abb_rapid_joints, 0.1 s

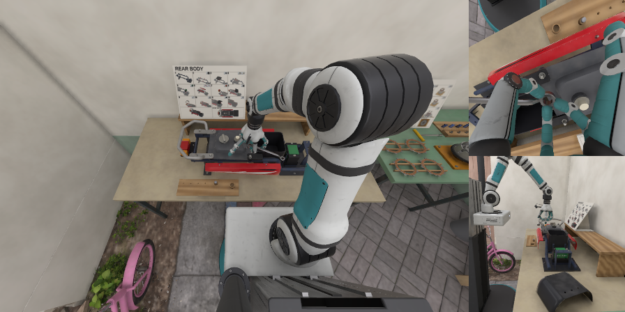R joints -13 14 121 2 46 -1, 485 108 266, -1 3 -100, 98 22 0, 20, tips 0 -19 133, 112 -36 129, 12 15 133, -9 13 132, -57 -19 147. Torso joints 713. Base. Head 0 57. Camera 12 188 906, 54 0 -84, 0 -100 0
MoveAbsJ [-13.1,13.7,120.8,2.3,45.6,-1.2], vmax, fine, tool0;
g_MoveTo 20.1;
Set_thumb [0.0,-18.8,133.1];
Set_index [111.7,-35.9,129.3];
Set_middle [11.6,15.2,132.5];
Set_ring [-9.1,13.4,131.8];
Set_little [-56.5,-18.7,147.0];
Set_torso [713.2];
Set_base [0.0,0.0,0.0];
Set_head [0.1,57.0];

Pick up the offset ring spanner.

MoveAbsJ [-17.7,10.3,125.3,1.7,44.8,-15.6], vmax, fine, tool0;
g_MoveTo 5.2;
Set_thumb [0.0,0.2,116.8];
Set_index [111.7,-35.8,129.3];
Set_middle [1.0,-0.4,118.6];
Set_ring [-1.3,0.7,120.7];
Set_little [-56.5,-18.2,147.3];
